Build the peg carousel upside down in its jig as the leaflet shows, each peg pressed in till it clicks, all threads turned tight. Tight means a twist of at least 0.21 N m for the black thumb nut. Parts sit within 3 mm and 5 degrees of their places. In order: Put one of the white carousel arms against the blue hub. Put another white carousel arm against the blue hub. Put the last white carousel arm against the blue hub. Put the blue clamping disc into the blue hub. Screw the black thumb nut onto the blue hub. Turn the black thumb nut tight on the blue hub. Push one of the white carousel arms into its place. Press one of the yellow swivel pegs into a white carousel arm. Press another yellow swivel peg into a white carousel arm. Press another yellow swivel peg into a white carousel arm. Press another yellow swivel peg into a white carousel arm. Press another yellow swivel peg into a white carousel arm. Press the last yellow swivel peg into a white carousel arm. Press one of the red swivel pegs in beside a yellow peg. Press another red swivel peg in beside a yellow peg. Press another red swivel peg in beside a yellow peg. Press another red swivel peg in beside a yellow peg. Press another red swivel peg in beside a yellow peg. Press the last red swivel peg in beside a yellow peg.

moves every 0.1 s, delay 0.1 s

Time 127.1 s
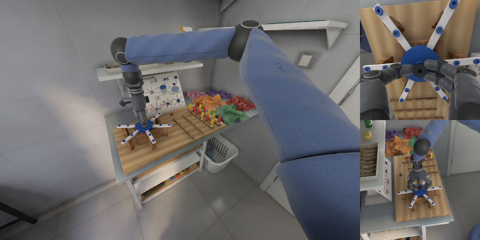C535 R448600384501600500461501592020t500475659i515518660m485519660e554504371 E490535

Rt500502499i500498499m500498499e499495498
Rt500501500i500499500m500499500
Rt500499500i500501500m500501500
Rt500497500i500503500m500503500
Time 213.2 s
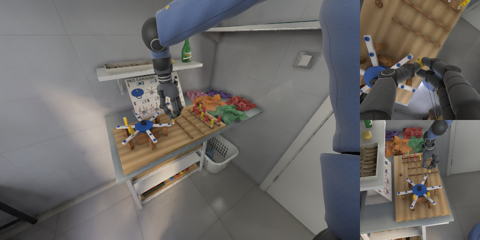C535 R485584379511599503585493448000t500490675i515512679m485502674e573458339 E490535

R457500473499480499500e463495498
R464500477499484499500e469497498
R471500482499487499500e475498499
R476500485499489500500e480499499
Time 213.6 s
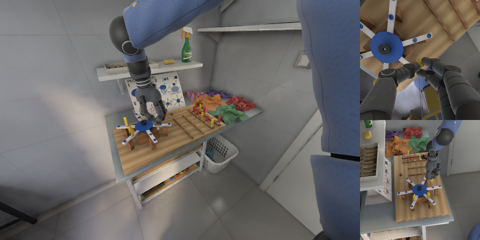C535 R468584368512599505596490475000t500490675i515512679m485502674e556455338 E490535

R484501490499493500500
R490502493500496500500t500514494i500479491
R495501497500498500500
hold
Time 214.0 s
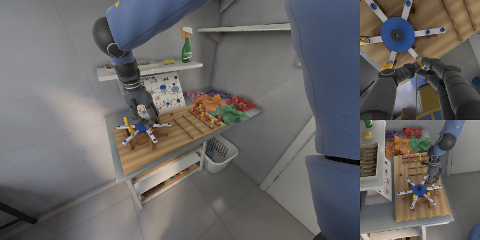C535 R460585364512599506598489487000t500490675i515512679m485502674e549454337 E490535

hold
hold
hold
R499500498
R499501497501500500500
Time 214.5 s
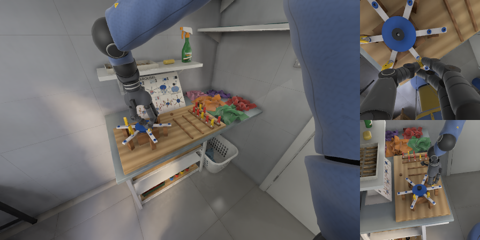C535 R460585364512599506599489488000t500490676i515512679m485502674e549454337 E490535

R500502497502500501500
R500502497503500501500
R500503498i500479490
R499504499
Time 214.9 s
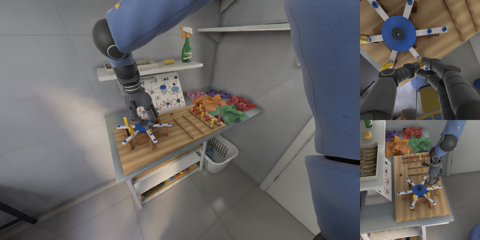C535 R460586363511599508599490487000t500490676i515512679m485502674e550454337 E490535

R499505499
R499506499
R499507499
R500508499
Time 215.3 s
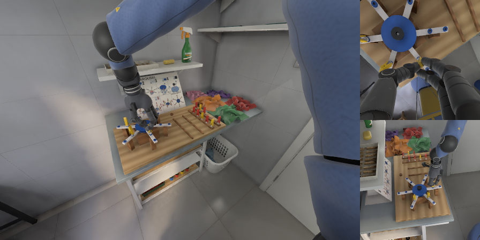C535 R460588363511599509599490487000t500490676i515512679m485502674e549455338 E490535

R500509499
hold
hold
R499502499i500485494m500495498
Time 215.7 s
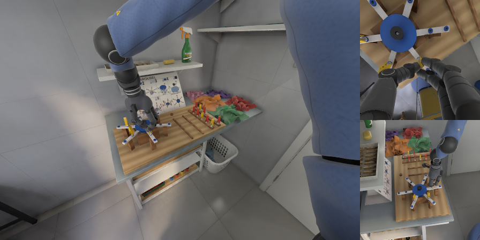C535 R460589363511599509599490487000t500490675i515512678m485502674e549456339 E490535

R499499499500500500500t500505498i500494498m500498499
Rt500499500i500501500m500501500
Rt500498500i500501500m500502500
Rt500497500i500502500m500503500
R500498499t500496500i500503500m500504500
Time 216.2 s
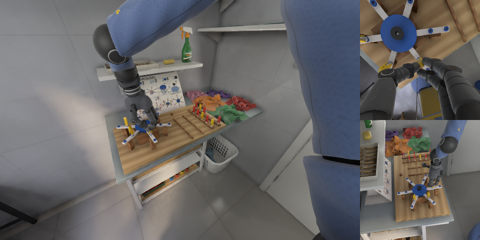C535 R460589363511599509599490487000t500489675i515514679m485503674e549455338 E490535

R500493499t500493501i500504500m500509502
R500486499t500492501i500504499m500510503
R502474502500502500500t500496501i500502499m500510503
R506467508500505500500i500500499e511488487
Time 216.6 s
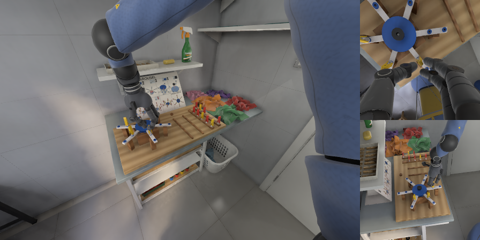C535 R460585363511599509599490487011t500481676i515518678m485512676e550454337 E490535

R518476522500511501500m500504501e520495495
R531492536500518502500e529506507
R538504545500523503500
R540508547501524502500
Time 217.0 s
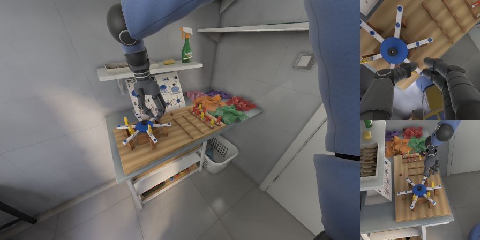C535 R470578375510599507594493468013t500481677i515518678m485516678e559452335 E490535

R540509547501524502500
R539509546501524502500
R540509546501524501500e524518513
R540509547501524501500e520518512
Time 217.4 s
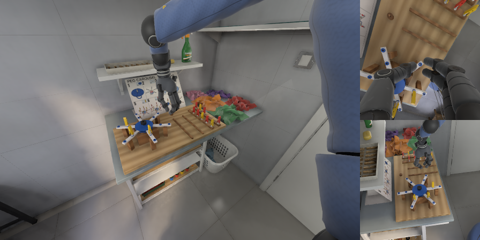C535 R487582395508600503578496437013t500481677i515518678m485517678e572461342 E490535

R539508546500524501500e518519513
R540509547500524501500e517521514
R540510547500524501500
R540509547501524500500
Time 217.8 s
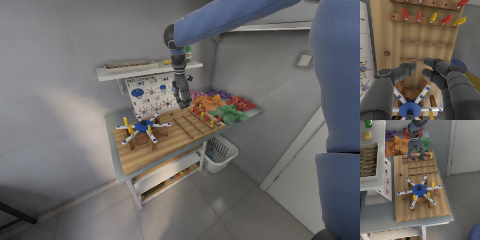C535 R504586415506600499551496414013t500481677i515518678m485517678e580468347 E490535

R539508546501524500500
R539508546501524500500
R536508543500522500500
R532507539500520499500e494519514
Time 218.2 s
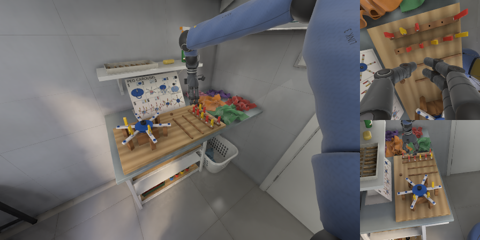C535 R521591434504600496519495402013t500481677i515518678m485517678e585477352 E490535

R527506534500517499500e492516512
R522505527501514499500
R516509519501510499500
R511513513501507499500
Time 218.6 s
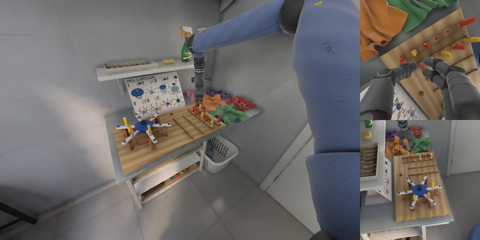C535 R533594448504600494495494400013t500481677i515518678m485517678e584484357 E490535

R506512507500504499500
R503507504
R500503501501501500500
R500500499
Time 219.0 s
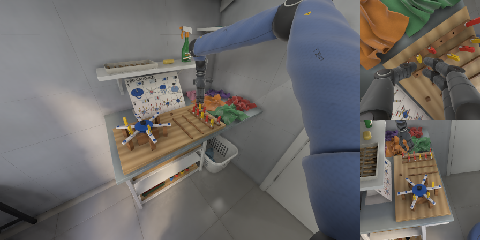C535 R535599451504600493490494401013t500481677i515518678m485517678e583488360 E490535

hold
hold
hold
hold
R499502499500499500500
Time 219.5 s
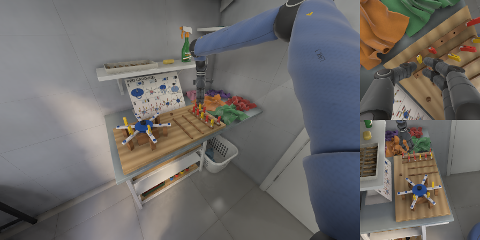C535 R536599451504600494489495401013t500481677i515518678m485517678e584488360 E490535

R498506500500498500500
R499509499500498500500
R499510499
R499509499
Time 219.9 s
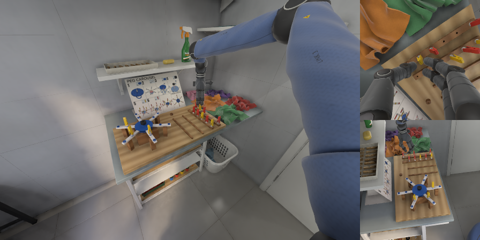C535 R535602451504600494491494401013t500481677i515518678m485517678e584490360 E490535

R499507499
R499504499
hold
R499499498
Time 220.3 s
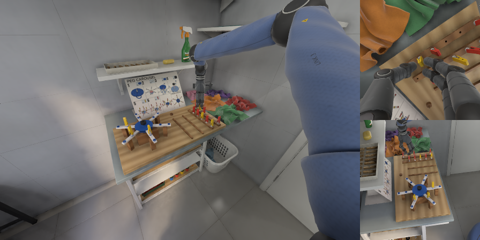C535 R535606451504600494491494401013t500481677i515518678m485517678e584492361 E490535

hold
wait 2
Rt500505500i500496500m500496500
hold
Rt500505500i500496500
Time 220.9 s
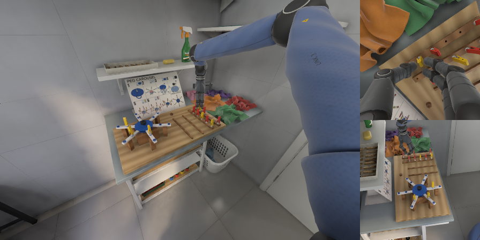C535 R535606451504600494491495401012t500482677i515517678m485516678e585492361 E490535

Rt500505500i500495500m500496500
Rt500505500m500496500
Rt500501500i500501500m500496500
Ri500500499m500496500
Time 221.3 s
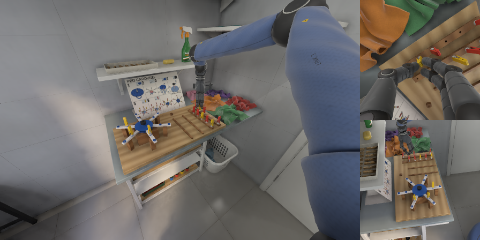C535 R535606451504600494491495401002t500487677i515513678m485511678e585492361 E490535

Rt500505498i500495498m500499499
R499498499t500512495i500489496m500494497
R499497499t500519491i500484494m500490494
R499492498t500519491i500483494m500489495
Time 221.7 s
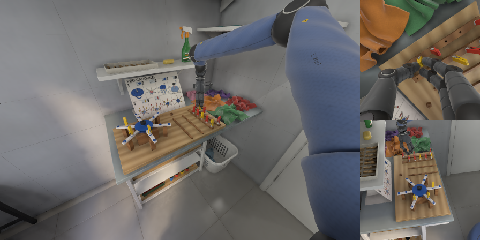C535 R535606451504600494491494401000t500489677i515514678m485508677e585492361 E490535

R498486498500499500500t500517492i500482493
R493475496500497500500
R487466493500495500500t500515492i500481492
R479456489501492499500e481475490
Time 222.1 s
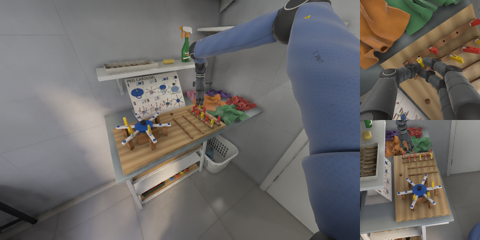C535 R534601451503600494493494400000t500492676i515514679m485503675e584489360 E490535

R471454484501488499500e476472488
R459466479500483500500e474477490
R450484474500479500500e474486495
R445494472500476499500
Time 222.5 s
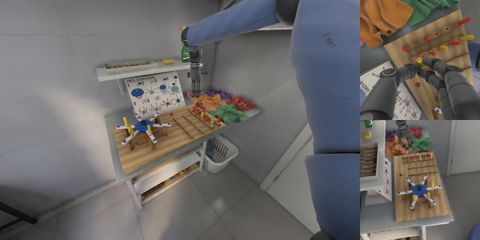C535 R522584445505600496510496401000t500492676i515514679m485503675e576477355 E490535

R443495471500475499500
R444496471500476499500
R443496470500476500500
R444496470499476500500e466490495
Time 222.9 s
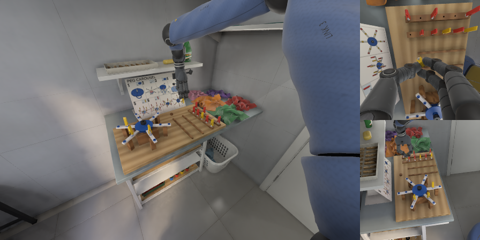C535 R499582434507600499544496410000t500492676i515514679m485503675e565472352 E490535

R444496471499476499500
R444496472500476499500
R443498471500476499500
R444499471499476499500i500480491
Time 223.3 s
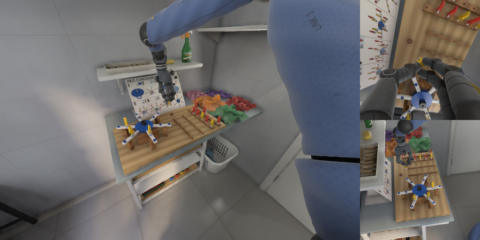C535 R476581422509600501573494431000t500492676i515514679m485503675e550467349 E490535

R445501471499477499500
R449502474499479499500e459498490
R454503476499480499500
R460503479499483499500
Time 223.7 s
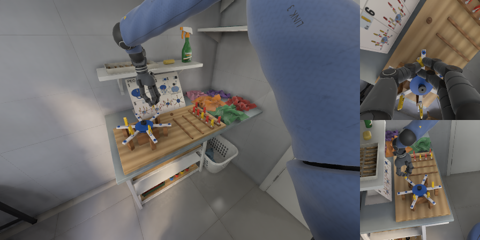C535 R453582411511599504591492459000t500492676i515514678m485503675e532465344 E490535

R467503482500486499500
R472503485500488499500
R478503488499491499500
R485503492499494500500
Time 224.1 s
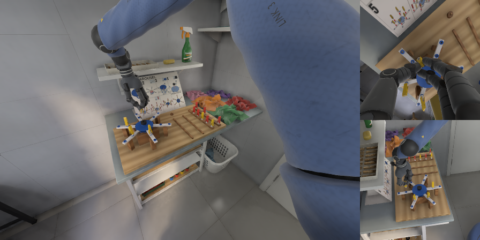C535 R439583404512599506597489480000t500492676i515514678m485503675e520464340 E490535

R491502495500496500500
hold
hold
R499499499t500514493i500480491
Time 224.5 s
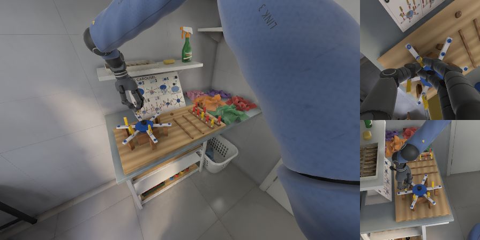C535 R435585401512599506598488487000t500492676i515514678m485503675e516465339 E490535

hold
hold
hold
R499499498
R498500497501499500500
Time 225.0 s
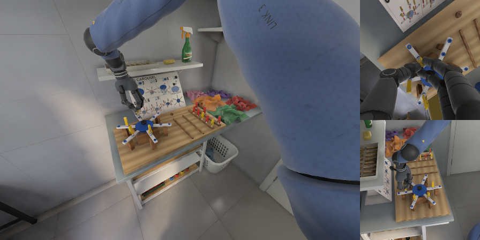C535 R434585402512599506598489487000t500492676i515514678m485503674e516465340 E490535

R498500496502498499500
R499501497503499499500
R499501498
R499502499
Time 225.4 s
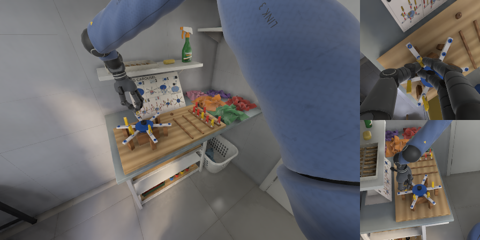C535 R434586401513599509599488488000t500492676i515514678m485503674e516464339 E490535

R499502499
R500504499
R500504499
R499506499
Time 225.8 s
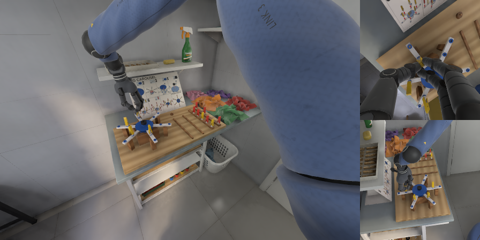C535 R434587401513599509599488488000t500492676i515514678m485503674e516465339 E490535

R499507499
R499508499
R500509499
R500509499
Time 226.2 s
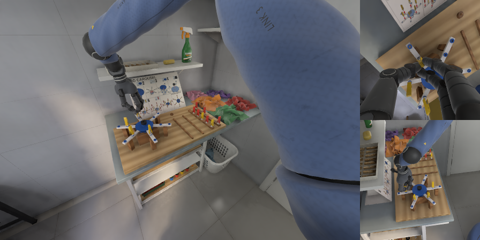C535 R434589401513599509599488488000t500492675i515514678m485503674e515466341 E490535

hold
hold
R499502499500500500500t500507497i500488496m500497499
R499499499t500501500i500499500m500499500
R500499499t500499500i500501500m500501500
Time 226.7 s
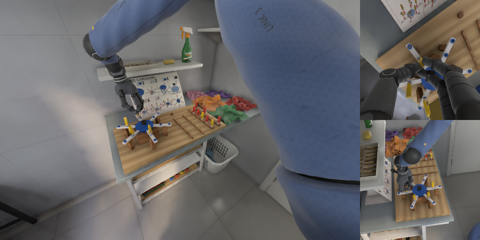C535 R434589401513599510599488488000t500491675i515514678m485503675e515466341 E490535

Rt500498500i500502500m500503500
Rt500496500i500503500m500504500
R499498498t500493500i500505500m500508501
R499493498t500491500m500509502
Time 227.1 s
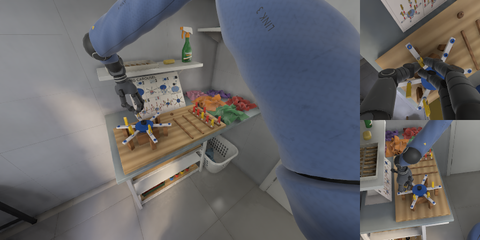C535 R434589401513599509599488488001t500488676i515517678m485506675e516466340 E490535

R500485499t500493501m500509503
R504474500500502500500t500497501i500499500
R511467502500505501500i500497500m500504502
R529474506501513502500
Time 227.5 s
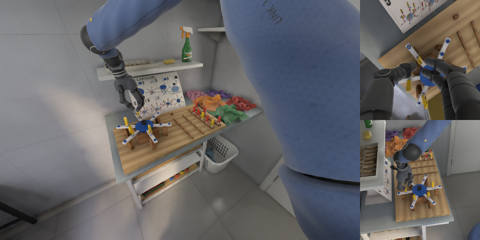C535 R435581401513599509598489486014t500481677i515520678m485515678e517463338 E490535

R548489510501521503500e543496511
R559503513500525503500m500501500
R562509513500527503500
R561511512500527502500
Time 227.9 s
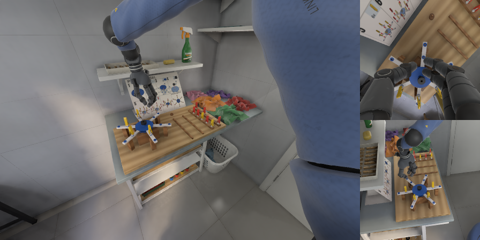C535 R455578406511599506590493457013t500481677i515518678m485517678e534460341 E490535

R560511511500527502500
R560510512500527502500e553513512
R561511513500527502500e552514510
R560511513499527501500e550516508
